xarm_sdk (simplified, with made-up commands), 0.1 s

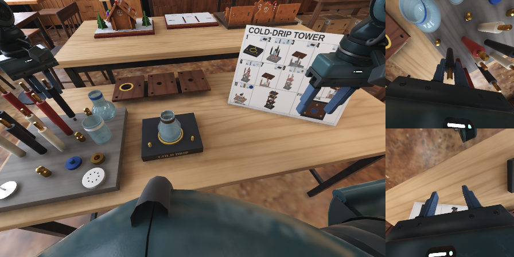R 328 -359 923, -1 0 -100, 20 98 -1, 58. L 589 340 879, 0 1 -100, -65 76 0, 21. Base. Head -11 49. Camera 106 -15 1175, 64 -12 -76, -19 -98 0
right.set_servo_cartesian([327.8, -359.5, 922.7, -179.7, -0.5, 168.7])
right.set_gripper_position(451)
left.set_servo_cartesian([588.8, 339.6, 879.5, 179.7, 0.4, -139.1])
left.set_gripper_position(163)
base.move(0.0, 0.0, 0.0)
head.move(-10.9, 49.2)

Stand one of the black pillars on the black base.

right.set_servo_cartesian([327.7, -359.5, 922.7, -179.7, -0.5, 168.7])
left.set_servo_cartesian([568.0, 316.1, 918.8, 179.7, 0.4, -139.2])
left.set_gripper_position(129)
base.move(-0.1, 0.0, 0.0)
